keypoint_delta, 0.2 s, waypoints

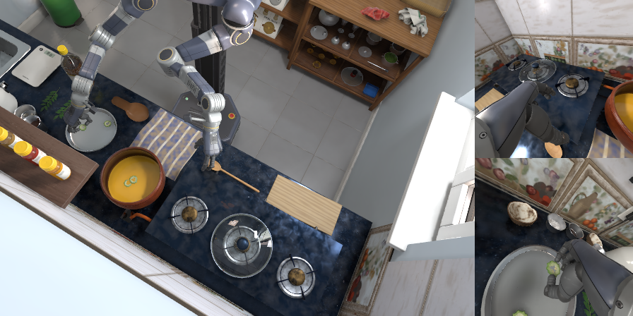R -624 1300 618, 6 100 -3, -75 2 -66, 17, tips 17 25 106, 17 69 108, 6 44 66, -10 42 58, -22 41 53. L -66 1134 425, -38 91 -17, -40 0 92, 86, tips 15 4 124, 24 -97 125, 6 -97 126, -10 -40 66, -21 -39 59. Base. Camera 1386, 7 93 35, 100 -7 0

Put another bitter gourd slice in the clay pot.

R538465466504500486511499491t500502499i501497499m500500501r500499501l500499501 L500501500498499504502499496t500500500i500500500m500499500r499500500l500500500 B500500500
